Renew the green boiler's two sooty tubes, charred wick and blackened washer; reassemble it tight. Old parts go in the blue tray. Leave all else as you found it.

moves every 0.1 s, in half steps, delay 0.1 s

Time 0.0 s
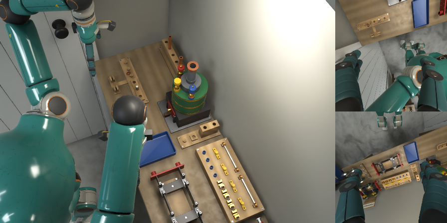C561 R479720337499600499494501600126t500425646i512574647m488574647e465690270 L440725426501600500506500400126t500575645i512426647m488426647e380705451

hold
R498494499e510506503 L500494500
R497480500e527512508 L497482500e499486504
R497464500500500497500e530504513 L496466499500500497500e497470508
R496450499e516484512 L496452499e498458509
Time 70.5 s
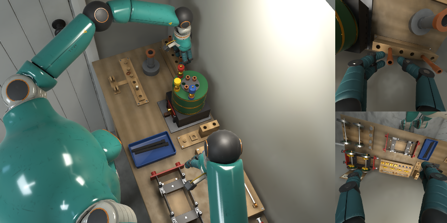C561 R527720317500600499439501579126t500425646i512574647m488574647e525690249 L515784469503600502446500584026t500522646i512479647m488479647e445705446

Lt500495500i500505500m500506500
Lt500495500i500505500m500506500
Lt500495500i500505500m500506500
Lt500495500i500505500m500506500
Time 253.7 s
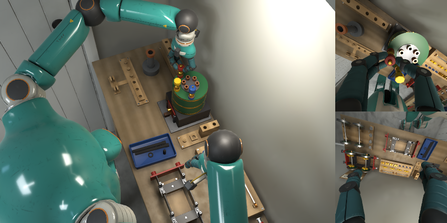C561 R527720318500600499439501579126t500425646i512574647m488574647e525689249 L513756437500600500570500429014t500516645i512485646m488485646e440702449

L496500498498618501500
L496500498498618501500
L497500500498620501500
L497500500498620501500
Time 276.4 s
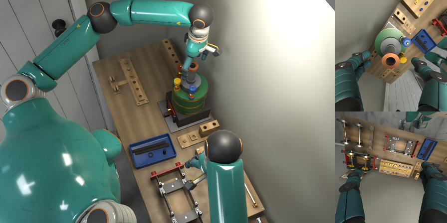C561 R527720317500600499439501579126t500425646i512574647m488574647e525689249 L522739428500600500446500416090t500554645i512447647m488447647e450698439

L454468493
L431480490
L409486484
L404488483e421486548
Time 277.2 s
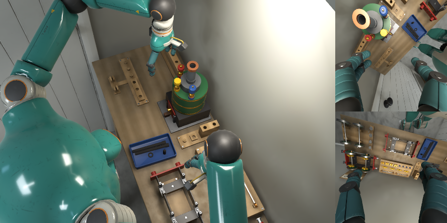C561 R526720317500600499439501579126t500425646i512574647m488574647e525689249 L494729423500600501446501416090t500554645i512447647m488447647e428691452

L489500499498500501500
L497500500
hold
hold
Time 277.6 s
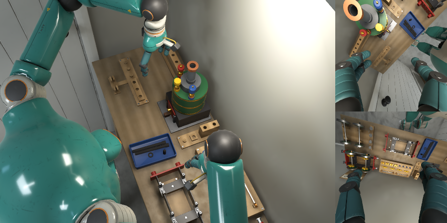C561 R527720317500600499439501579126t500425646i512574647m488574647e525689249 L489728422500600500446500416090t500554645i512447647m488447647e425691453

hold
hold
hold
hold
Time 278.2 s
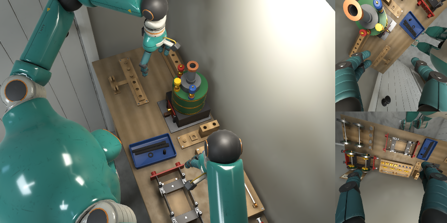C561 R527720317500600499439501579126t500425646i512574647m488574647e525689249 L489728422500600500446500416090t500554645i512447647m488447647e425690453

done
